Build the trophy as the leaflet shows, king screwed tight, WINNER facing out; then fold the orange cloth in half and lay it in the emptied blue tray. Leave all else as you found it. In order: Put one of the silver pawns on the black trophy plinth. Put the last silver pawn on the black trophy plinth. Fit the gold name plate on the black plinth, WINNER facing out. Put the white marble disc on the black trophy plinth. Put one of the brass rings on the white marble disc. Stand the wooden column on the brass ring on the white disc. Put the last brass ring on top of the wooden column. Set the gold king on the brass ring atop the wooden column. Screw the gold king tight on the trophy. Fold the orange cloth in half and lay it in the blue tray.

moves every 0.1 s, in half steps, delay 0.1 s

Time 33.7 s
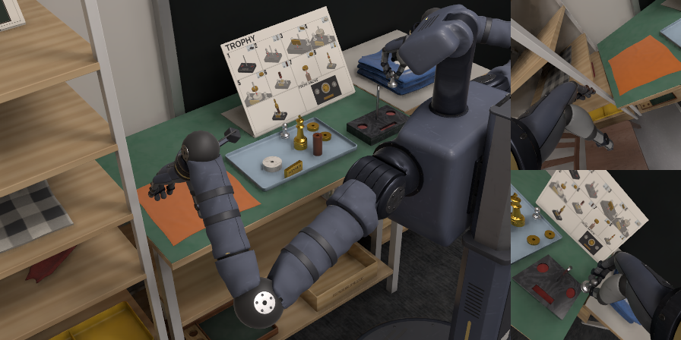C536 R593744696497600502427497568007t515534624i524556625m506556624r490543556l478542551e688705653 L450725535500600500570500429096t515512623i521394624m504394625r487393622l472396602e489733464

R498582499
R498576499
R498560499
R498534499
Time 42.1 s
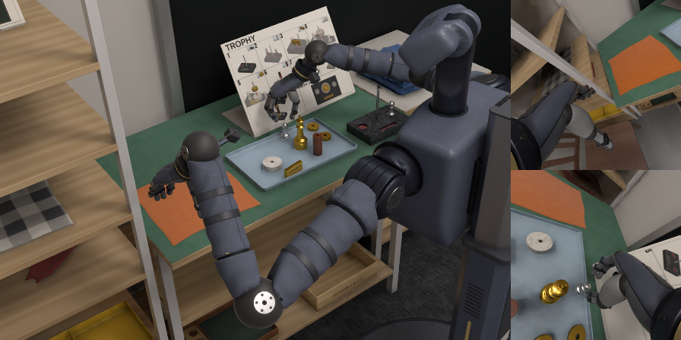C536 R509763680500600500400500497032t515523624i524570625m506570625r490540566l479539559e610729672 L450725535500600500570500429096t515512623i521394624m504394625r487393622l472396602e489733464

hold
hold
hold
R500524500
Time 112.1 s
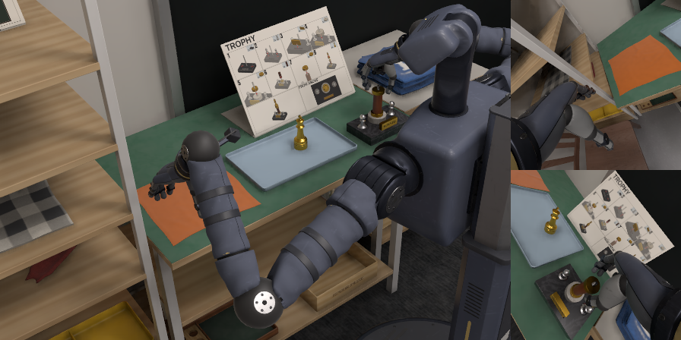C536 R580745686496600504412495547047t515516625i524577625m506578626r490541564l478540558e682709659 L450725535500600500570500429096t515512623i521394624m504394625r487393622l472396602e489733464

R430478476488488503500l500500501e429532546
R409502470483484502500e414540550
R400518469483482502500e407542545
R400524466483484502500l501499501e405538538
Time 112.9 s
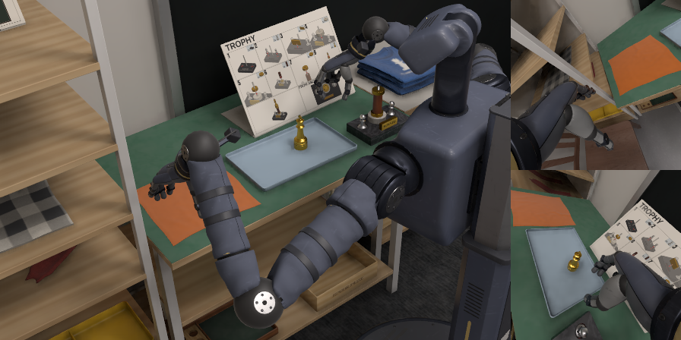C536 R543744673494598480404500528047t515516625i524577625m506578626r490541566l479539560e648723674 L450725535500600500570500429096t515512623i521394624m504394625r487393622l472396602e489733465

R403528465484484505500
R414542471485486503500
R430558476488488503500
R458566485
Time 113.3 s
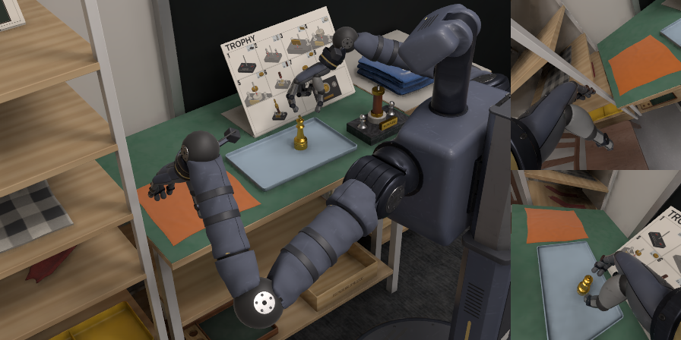C536 R524751666495594468401500516047t515516625i524577625m506578626r490541566l479539560e628730674 L450725535500600500570500429096t515512623i521394624m504394625r487393622l472396602e489733465

R486560495
R500538500
hold
R500508500500500500500
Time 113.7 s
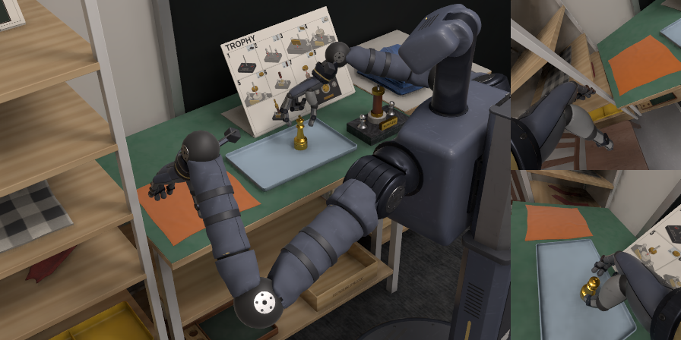C536 R520760665494594466401499515047t515516625i524577625m506578626r490541566l479539560e624735672 L450725535500600500570500429096t515512623i521394624m504394625r487393622l472396602e489733465

R498506499
Rt500496500i500504500m500504500
Rt500495500i500506500m500505500
hold
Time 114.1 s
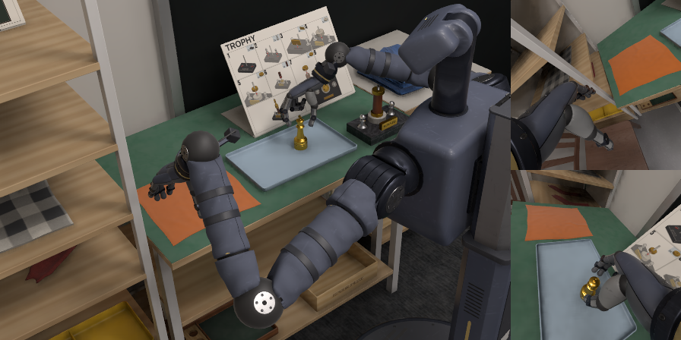C536 R520760665495594466401500515051t515514625i524579625m506580626r490541566l479539560e624735672 L450725535500600500570500429096t515512623i521394624m504394625r487393622l472396602e489733464

hold
R498510499
R500530500
R500552500e505512496
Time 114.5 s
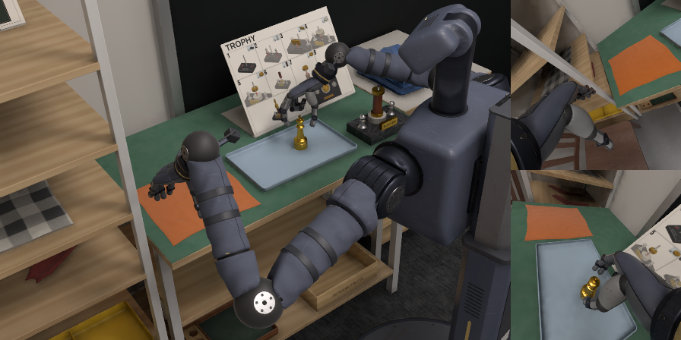C536 R520761665494594466401499515057t515511625i524583625m506583625r490541566l479539560e624735672 L450725535500600500570500429096t515512623i521394624m504394625r487393622l472396602e489733464

R500560500501500498500
R500560500
R498556499
R498548499
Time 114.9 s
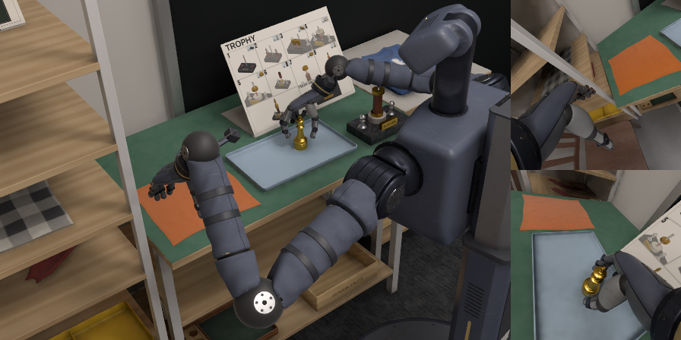C536 R521772665495594466401500514057t515511625i524583625m506583625r490541566l479539560e625738671 L450725535500600500570500429096t515512623i521394624m504394625r487393622l472396602e489733465

R500530500
R500516500
hold
hold
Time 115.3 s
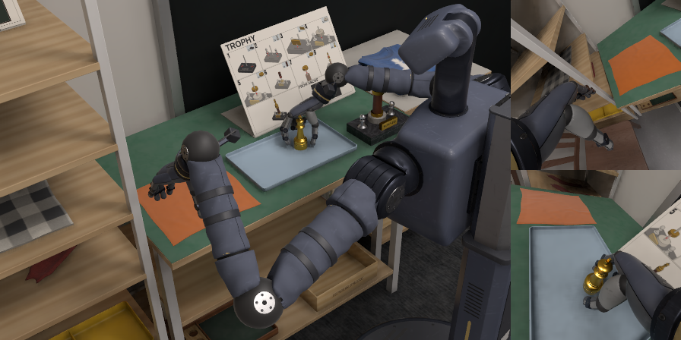C536 R521776665495594466401500514057t515511625i524583625m506583625r490541566l479539560e626741670 L450725535500600500570500429096t515512623i521394624m504394625r487393622l472396602e489733465

Rt500505500i500496500m500496500
Rt500506500i500495500m500495500
Ri500495500m500495500
Rt500504500i500495500m500495500
Rt500504500i500495500m500495500
Rt500504500i500495500m500495500
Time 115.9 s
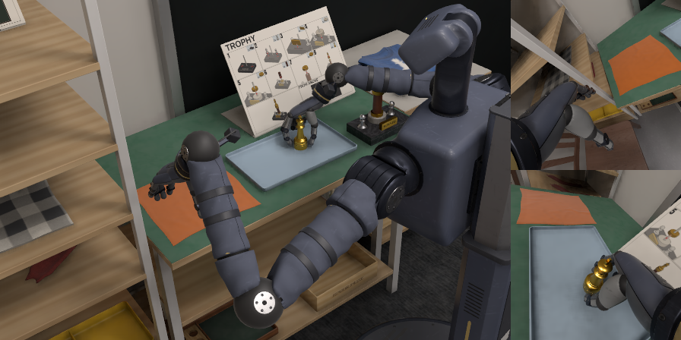C536 R521776665495594466401500514046t515517625i524578625m506577626r490541566l479539560e626741670 L450725535500600500570500429096t515512623i521394624m504394625r487393622l472396602e489733465

Rt500504500i500495500m500495500
Rt500504500i500495500m500495500
Rt500499500i500495500m500494500
Rt500507499i500497500m500497499
Rt501521495i499492498m500491497r500500498l500500498
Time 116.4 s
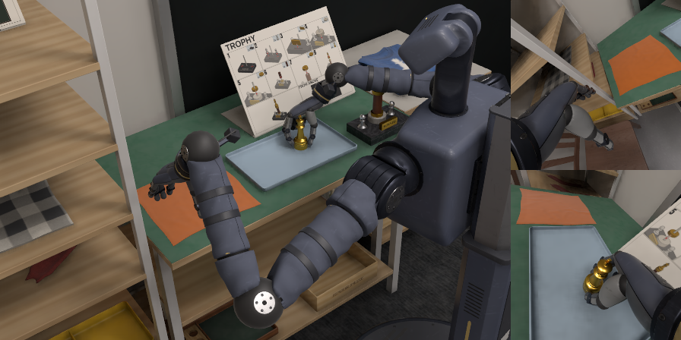C536 R521776665495594466401500514037t515519625i524571626m506570626r490541566l479539560e626741670 L450725535500600500570500429096t515512623i521394624m504394625r487393622l472396602e489733465

Rt503535489i498487496m499487494r500500497
Rt504536487i498484495m499485493l501500497
Rt504536487i498482495m499482493r500500497l501501497
Rr500500497
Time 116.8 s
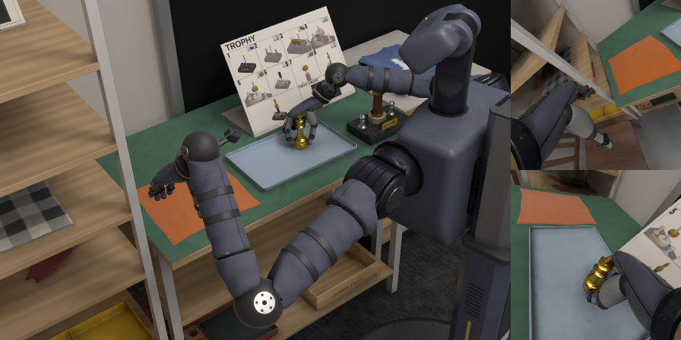C536 R521776665495594466401500514033t515523624i524571625m505570625r490541563l479539557e626741670 L450725535500600500570500429096t515512623i521394624m504394625r487393622l472396602e489733465

Rl500500498
Rr500500497l500500498
hold
Rt503535487r500501497l500501498
R500500500
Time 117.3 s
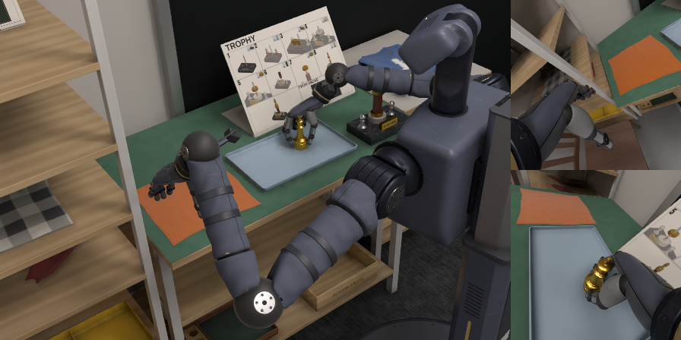C536 R521776665495594466401500514033t516523624i524570625m505570625r490540559l479540554e626741670 L450725535500600500570500429096t515512623i521394624m504394625r487393622l472396602e489733465

R504478501500498500500
R514454505500492500500r499501498l500501498
R541446516500480500500
R569448525500470500500
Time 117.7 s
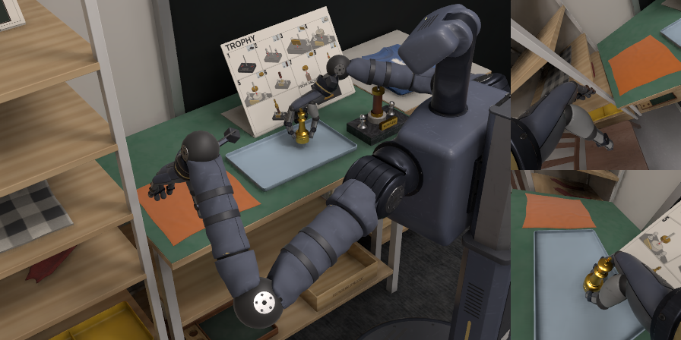C536 R523769666497594466401500510033t515523624i524571625m505570625r490542557l478541552e626739671 L450725535500600500570500429096t515512623i521394624m504394625r487393622l472396602e489733465

R584450532498466499500
R584450532498462499500
R584450532500462500500
R584450532500462500500
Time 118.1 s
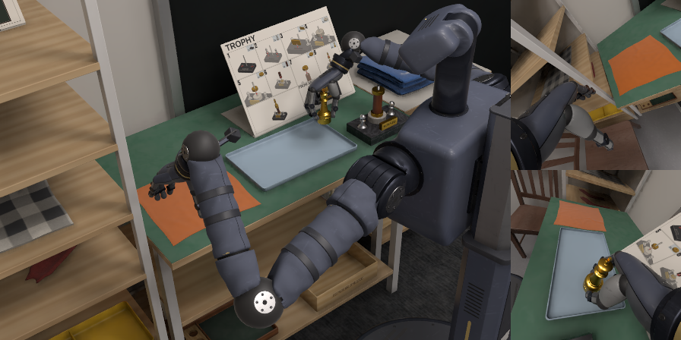C536 R541757673505594466401500484033t515523624i524571625m505570625r490542556l478541551e634733673 L450725535500600500570500429096t515512623i521394624m504394625r487393622l472396602e489733465

R584452532498462499500e522466507
R584452532498462499500
R586452533498462499500
R584452532498462499500
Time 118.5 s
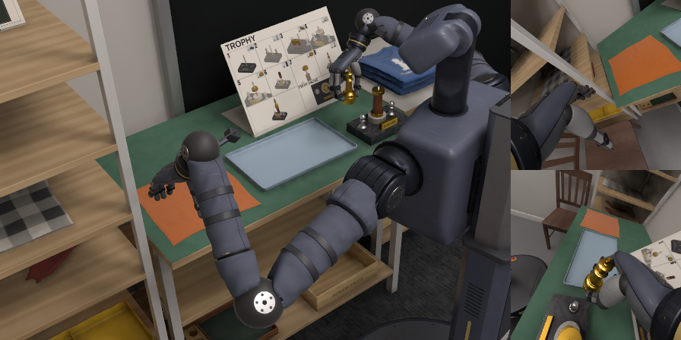C536 R560746680514594469409499458032t515523624i524570625m505570625r490542556l478541551e640727674 L450725535500600500570500429096t515512623i521394624m504394625r487393622l472396602e489733464

R584450532500462497500
R581456530500464497500e511458506
R557488521500474500500e516470502
R530520510500486500500
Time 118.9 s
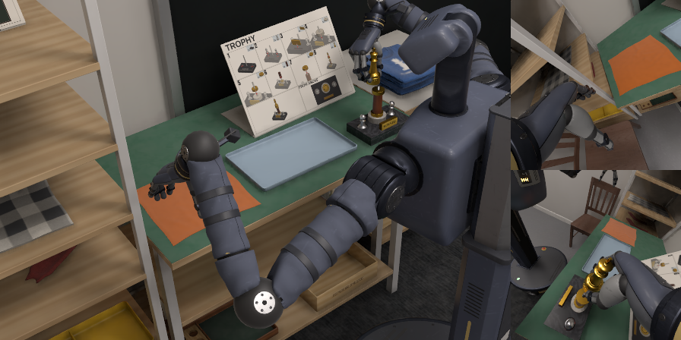C536 R577735686521594473423499436032t515523624i524570625m505570625r490542556l478541551e643720675 L450725535500600500570500429096t515512623i521394624m504394625r487393622l472396602e489733464

R510526503
hold
hold
hold
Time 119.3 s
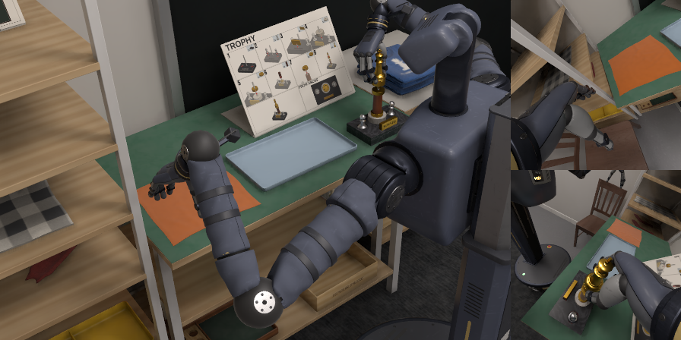C536 R580738687522594474425499433032t515523624i524570625m505570625r490542556l478541551e645719675 L450725535500600500570500429096t515512623i521394624m504394625r487393622l472396602e489733465

R501512498
R501518498499500502500
R501520498t502535487i497481494r500501500
R500518497
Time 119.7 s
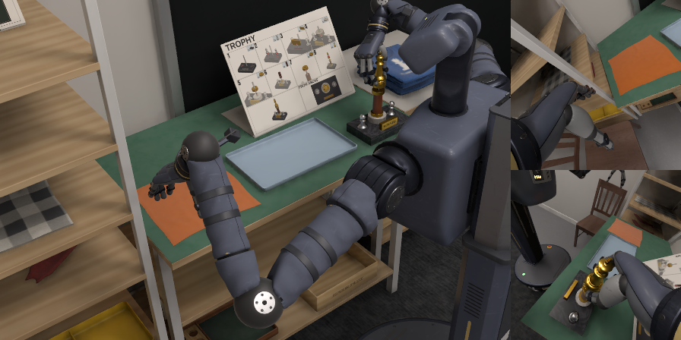C536 R580740687522594474425499433032t515523624i524570625m505570625r490542556l478541551e645720675 L450725535500600500570500429096t515512623i521394624m504394625r487393622l472396602e489733465

R498520499
R498518499
R498514499
hold
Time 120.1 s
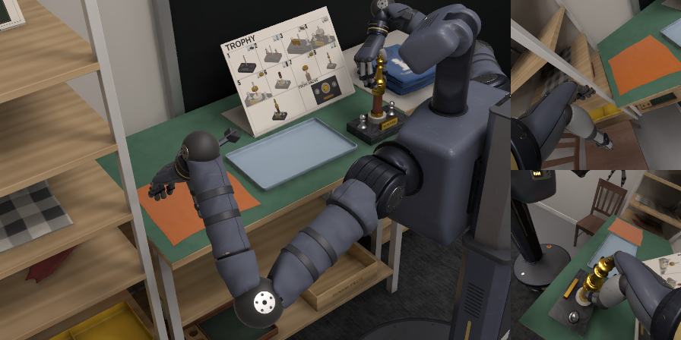C536 R580743687522594474425498433032t514523624i524570625m505570625r490543556l478541551e646721675 L450725535500600500570500429096t515512623i521394624m504394625r487393622l472396602e489733465

hold
R500508500500540500500
R504508501500582500500
R507508501502600501500m501484494
R507508501500602500500
